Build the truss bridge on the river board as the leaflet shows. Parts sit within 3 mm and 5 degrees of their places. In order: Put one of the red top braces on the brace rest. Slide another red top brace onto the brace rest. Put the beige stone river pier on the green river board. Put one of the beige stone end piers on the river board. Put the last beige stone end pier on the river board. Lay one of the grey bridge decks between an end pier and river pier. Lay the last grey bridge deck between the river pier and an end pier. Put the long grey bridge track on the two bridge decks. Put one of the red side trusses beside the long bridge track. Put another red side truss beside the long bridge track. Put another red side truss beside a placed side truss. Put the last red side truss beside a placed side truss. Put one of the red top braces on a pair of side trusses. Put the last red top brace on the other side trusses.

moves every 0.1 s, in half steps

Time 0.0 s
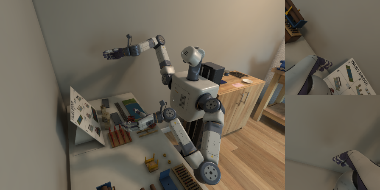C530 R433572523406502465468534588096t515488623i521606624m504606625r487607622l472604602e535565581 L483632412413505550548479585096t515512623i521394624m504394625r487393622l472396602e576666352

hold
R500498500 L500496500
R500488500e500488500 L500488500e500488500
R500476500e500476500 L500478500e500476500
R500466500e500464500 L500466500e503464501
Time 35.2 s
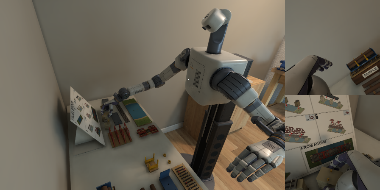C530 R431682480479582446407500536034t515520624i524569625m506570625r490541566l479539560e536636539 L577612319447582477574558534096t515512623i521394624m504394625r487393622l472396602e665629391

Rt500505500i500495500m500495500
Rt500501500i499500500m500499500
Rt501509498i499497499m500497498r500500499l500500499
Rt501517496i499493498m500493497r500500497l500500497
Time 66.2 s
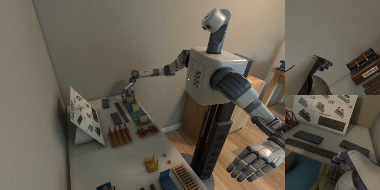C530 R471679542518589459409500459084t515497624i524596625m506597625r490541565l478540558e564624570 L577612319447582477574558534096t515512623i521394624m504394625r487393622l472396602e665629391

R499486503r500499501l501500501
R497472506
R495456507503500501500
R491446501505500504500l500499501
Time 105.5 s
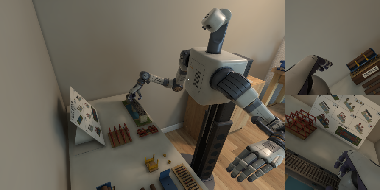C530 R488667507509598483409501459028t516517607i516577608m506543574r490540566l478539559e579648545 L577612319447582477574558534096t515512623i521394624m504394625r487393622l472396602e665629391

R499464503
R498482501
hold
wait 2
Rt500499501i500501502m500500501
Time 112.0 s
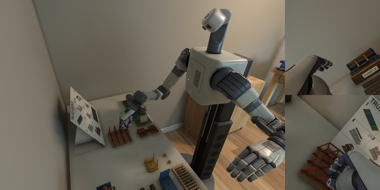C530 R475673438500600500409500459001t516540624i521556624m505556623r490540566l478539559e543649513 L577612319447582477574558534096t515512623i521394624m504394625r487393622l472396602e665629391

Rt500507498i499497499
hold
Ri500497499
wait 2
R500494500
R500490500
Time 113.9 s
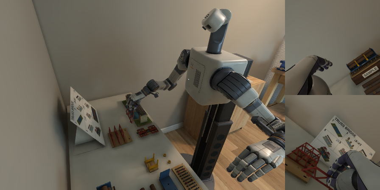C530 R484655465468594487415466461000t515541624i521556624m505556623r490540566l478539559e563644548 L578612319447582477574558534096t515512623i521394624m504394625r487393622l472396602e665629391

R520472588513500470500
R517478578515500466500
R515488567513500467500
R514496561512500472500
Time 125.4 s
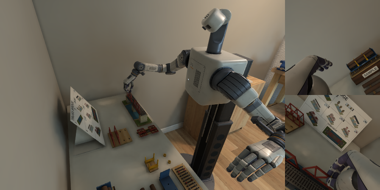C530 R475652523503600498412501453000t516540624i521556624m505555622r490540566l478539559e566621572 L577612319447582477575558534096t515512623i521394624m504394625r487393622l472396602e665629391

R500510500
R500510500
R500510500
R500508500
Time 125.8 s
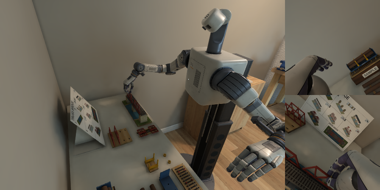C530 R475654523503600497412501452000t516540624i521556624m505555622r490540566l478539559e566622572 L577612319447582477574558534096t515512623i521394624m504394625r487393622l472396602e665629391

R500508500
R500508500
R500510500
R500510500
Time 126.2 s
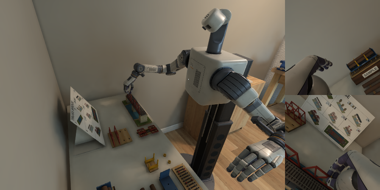C530 R475656523503600497412502452000t516540624i521556624m505555622r490540566l478539559e566622572 L577612319447582477574558534096t515512623i521394624m504394625r487393622l472396602e665629391

R500508500
hold
hold
hold
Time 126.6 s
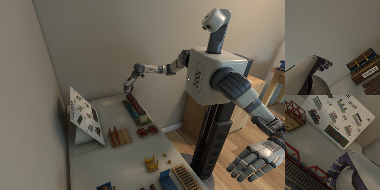C530 R475657523503600497412502452000t516540624i521556624m505555622r490540566l478539559e566623572 L578612319447582477574558534096t515512623i521394624m504394625r487393622l472396602e665629391

Rt500504499i500498499m500498499
Rt500501500i500499500m500499500
Rt500498500i500502500m500502500
Rt500498500m500503500
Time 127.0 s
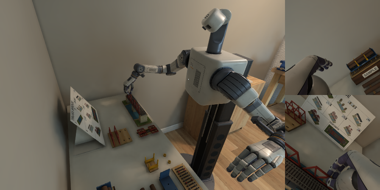C530 R475657523503600497412502452003t516539624i521557624m505556622r490540566l478539559e566623572 L578612319447582477574558534096t515512623i521394624m504394625r487393622l472396602e665629391

R500490500i500502500m500502500
R502480499
R504470491500500504500t500496500i501500500m501500501
R511472480501500511500t500496500i502501501m501501502
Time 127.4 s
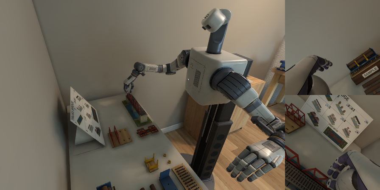C530 R475653522501600497412500452007t515536624i521558624m505558623r490540566l478539559e566622572 L577612320447582477574558534096t515512623i521394624m504394625r487393622l472396602e665629391

R521478465502502520500t500496500i502502501m501502502
R529482451502504527500m501502502
R538486437500504532500m501502501
R542486428499504531500t500499500
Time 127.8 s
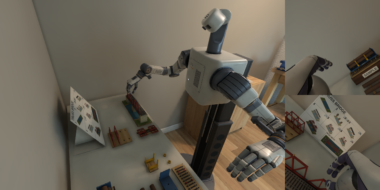C530 R481649511482598499413483454012t515534624i523560625m506560625r490540566l478539559e573626570 L577612319447582477574558534096t515512623i521394624m504394625r487393622l472396602e665629391

R545488417499506514500e516554452
R543488411499506494500
R536492417497504479500
R527498431497502474500
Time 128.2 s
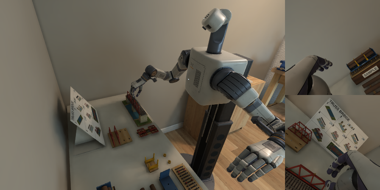C530 R489647495487599498410487458012t515533624i523560625m506561625r490540566l478539559e571636561 L577612319447582477575558534096t515512623i521394624m504394625r487393622l472396602e665629391

R519504452498502480500
R514508471499502489500
R508506486
R502502496499500498500
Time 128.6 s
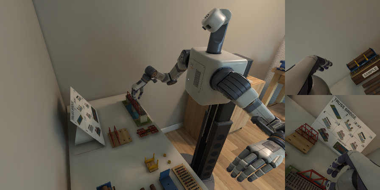C530 R492648489493600497409493459012t515533624i523560625m506561625r490540566l478539559e566639556 L577612319447582477575558534096t515512623i521394624m504394625r487393622l472396602e665629391

hold
hold
hold
R497508499502500496500
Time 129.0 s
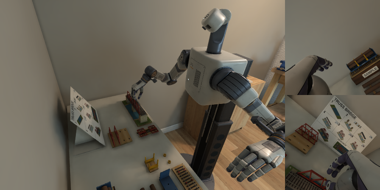C530 R491648489494600497409493459012t515533624i523560625m506561625r490540566l478539559e565638556 L577612319447582477574558534096t515512623i521394624m504394625r487393622l472396602e665629391

R494518497503500494500
R490530494504500491500
R488536495504500491500
R494532497503500494500
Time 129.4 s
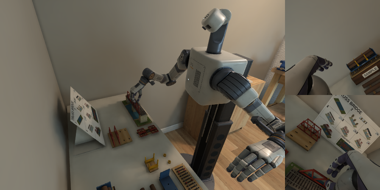C530 R490654488500600500409500459012t515533624i523560625m506561625r490540566l478539559e563639555 L577612319447582477575558534096t515512623i521394624m504394625r487393622l472396602e665629391

R497524499
R502514499
hold
hold
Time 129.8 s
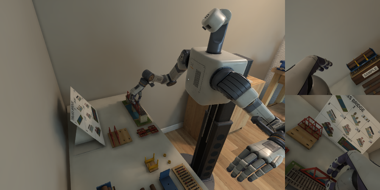C530 R490657488500600500409501459012t515533624i523560625m506561625r490540566l478539559e564640554 L578612319447582477574558534096t515512623i521394624m504394625r487393622l472396602e665629391

hold
hold
Rt499501501i499499500m499498500
Rt499502500i499497499m499497499
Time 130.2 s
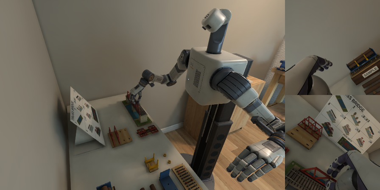C530 R490657488500600500409500459012t515533624i523560625m506560625r490540566l478539559e564640554 L577612319447582477574558534096t515512623i521394624m504394625r487393622l472396602e665629391

hold
Rt501504499i499497499m499497498
Ri499498499m499497498
Rt501503500i499498500
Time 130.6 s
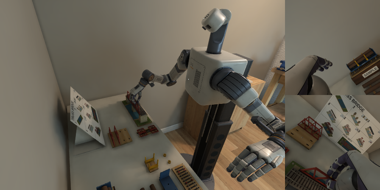C530 R490657488500600500409500459004t515537624i521556624m505556623r490540566l478539559e564640554 L577612319447582477574558534096t515512623i521394624m504394625r487393622l472396602e665629391

Rt500503500i500498500m500497499
Rt500503500i500498500
Rt500504499i500497499m500497499
Rt501506499
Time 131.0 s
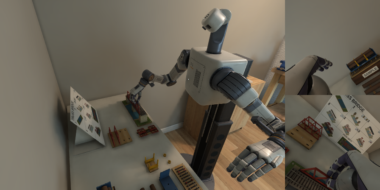C530 R490657488500600500409500459002t515538624i521555624m505555623r490540566l478539559e564640554 L577612319447582477574558534096t515512623i521394624m504394625r487393622l472396602e665629391

Rt501506498i499497499m500497498
hold
hold
Ri500497499
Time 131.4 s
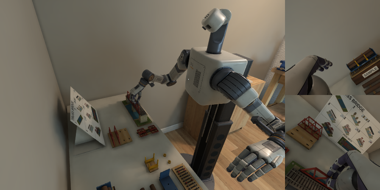C530 R490657488500600500409501459001t515539624i521554624m505554622r490540566l478539559e564640554 L577612319447582477574558534096t515512623i521394624m504394625r487393622l472396602e665629391

R500498500
hold
R501500502
R501504502
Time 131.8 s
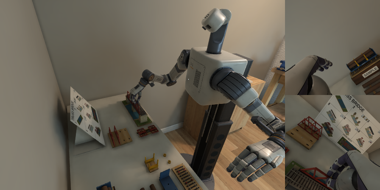C530 R490657488500600500409501459001t516539624i521554624m505554622r490540566l478539559e564640554 L577612319447582477574558534096t515512623i521394624m504394625r487393622l472396602e665629391

hold
hold
hold
Rt500503499i500498499m500499499
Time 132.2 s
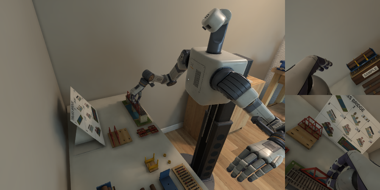C530 R490657488500600500409500459001t516539624i521554624m505554622r490540566l478539559e564640554 L578612319447582477574558534096t515512623i521394624m504394625r487393622l472396602e665629391

R500500500t501500500i500500501m500500501
Rt500498500i500502500m500502500
R500498500t500498500i500503500m500502500
R500490500
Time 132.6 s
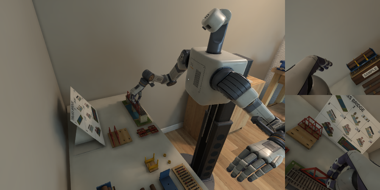C530 R490657489501600500409501459005t516537624i521556624m505556622r490540566l478539559e564640554 L577612319447582477574558534096t515512623i521394624m504394625r487393622l472396602e665629391

R499478498t500498500i500501500
R499464498501500502500t500497500i501501501m501501502
R496458493499500503500i502502501m501503502
R489466476496500509500i502503501m501503502
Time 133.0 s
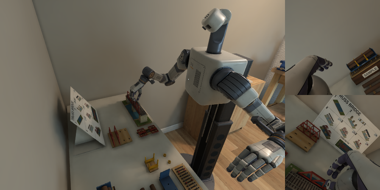C530 R489650488499600500409499459009t515534624i522558625m506558624r490540566l478539559e561639554 L578612319447582477574558534096t515512623i521394624m504394625r487393622l472396602e665629391

R481480458493498516500t500499500m501503501
R474494443489498525500
R470502439487500530500
R470510436486502536500
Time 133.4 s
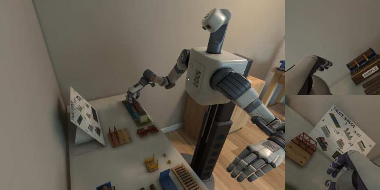C530 R484648478484599494410483459012t515533624i523560625m506560625r490540566l478539559e560643548 L577612319447582477575558534096t515512623i521394624m504394625r487393622l472396602e665629391

R469514435486500536500
R464518426487500533500
R459520415489500525500
R453522409494500510500
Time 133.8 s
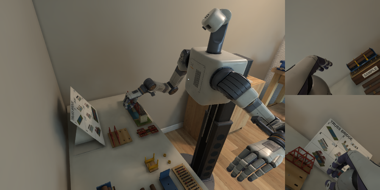C530 R475652460463592485417460462012t515533624i523560625m506560625r490540566l478539559e564650536 L578612320447582477574558534096t515512623i521394624m504394625r487393622l472396602e665629391

R448524405501500495500
R449524411509500479500
R453522418513500470500
R459520429513500467500e401470428
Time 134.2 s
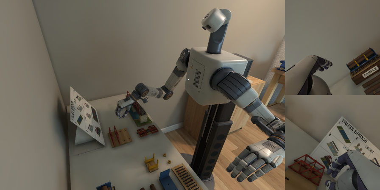C530 R466657443477597490412475460012t515533624i523560625m506560625r490540566l478539559e550652517 L577612319447582477575558534096t515512623i521394624m504394625r487393622l472396602e665629391

R461520432515500466500e392452449
R464524442513500470500e399444464
R467528450510500473500e418446469
R477528465506500483500e449466476
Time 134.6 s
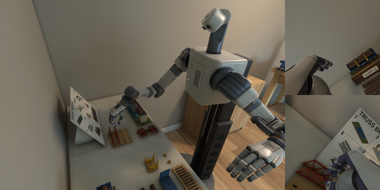C530 R459662432497600499409497459012t515533624i523560625m506560625r490540566l478539559e530642508 L577612319447582477575558534096t515512623i521394624m504394625r487393622l472396602e665629391

R488522479504500491500
hold
hold
R500500500
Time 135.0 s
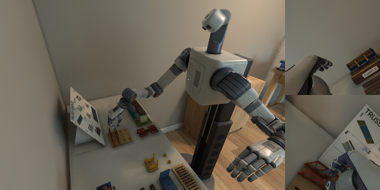C530 R459664430500600500409500459012t515533624i523560625m506560625r490540566l478539559e527640505 L578612319447582477574558534096t515512623i521394624m504394625r487393622l472396602e665629391

hold
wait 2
R500508500
R500518500
R500532500499500498500
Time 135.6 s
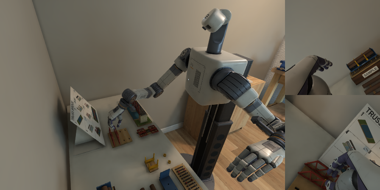C530 R459666430500600500409500459012t515533624i523560625m506560625r490540566l478539559e528640505 L578612319447582477574558534096t515512623i521394624m504394625r487393622l472396602e665629391

R498538501
R500534500
R500522500
R500512500
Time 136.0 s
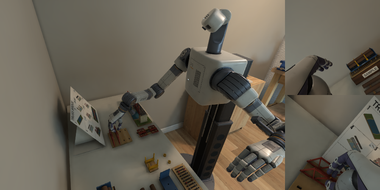C530 R458672430500600500409500459012t515533624i523560625m506560625r490540566l478539559e530641505 L577612319447582477574558534096t515512623i521394624m504394625r487393622l472396602e665629391

R500504500
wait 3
Rt499501500i499499500m499498500
Ri499497499m499497499
hold
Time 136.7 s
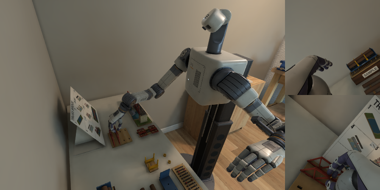C530 R458673430500600500409500459009t515534624i522558625m505558624r490540566l478539559e530642505 L577612319447582477574558534096t515512623i521394624m504394625r487393622l472396602e665629391

Rt500502500i499497499m499497499
Rt500502500i499497499m499497498
Rt500503500
Rt501503500i499498499m500497498
Rt501503500i500498500
